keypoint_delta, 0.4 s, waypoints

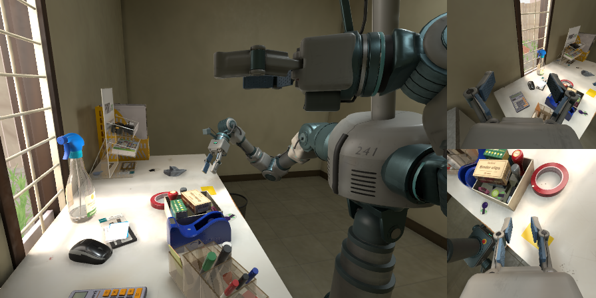R -45 323 894, -31 69 -65, -78 21 59, 36. L 10 -14 317, -93 7 36, 37 11 92, 96. Base. Camera 429, 1 26 97, 100 -3 0

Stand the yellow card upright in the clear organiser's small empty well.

R485542487529546546516526531 L500500500499500500499500500 B500500500
